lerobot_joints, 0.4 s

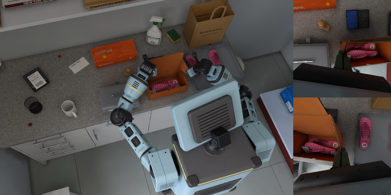R joints 74 23 -48 96 -129 101 33, 556 -122 178, 40 13 -91, 32 -95 0, 2. L joints 88 25 -61 80 -114 97 29, 589 150 190, 27 -8 -96, -31 -95 -1, 2. Torso joints 507. Base. Camera -140 418 1638, 37 -14 -92, -27 -96 4
{"right_j1.pos": 74.2, "right_j2.pos": 23.3, "right_j3.pos": -48.2, "right_j4.pos": 96.5, "right_j5.pos": -129.3, "right_j6.pos": 100.8, "right_j7.pos": 33.1, "right_grip.pos": 2, "left_j1.pos": 88.3, "left_j2.pos": 25.0, "left_j3.pos": -61.4, "left_j4.pos": 80.2, "left_j5.pos": -114.3, "left_j6.pos": 96.8, "left_j7.pos": 29.4, "left_grip.pos": 2, "t1.pos": 506.8, "forward.pos": 0.0, "left.pos": 0.0, "turn_left.pos": 0.0}

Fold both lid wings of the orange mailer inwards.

{"right_j1.pos": 79.4, "right_j2.pos": 21.7, "right_j3.pos": -58.5, "right_j4.pos": 97.7, "right_j5.pos": -131.5, "right_j6.pos": 101.1, "right_j7.pos": 56.0, "right_grip.pos": 0, "left_j1.pos": 87.9, "left_j2.pos": 22.8, "left_j3.pos": -62.5, "left_j4.pos": 83.3, "left_j5.pos": -120.0, "left_j6.pos": 99.3, "left_j7.pos": 48.9, "left_grip.pos": 0, "t1.pos": 506.7, "forward.pos": 0.1, "left.pos": 0.1, "turn_left.pos": 0.0}
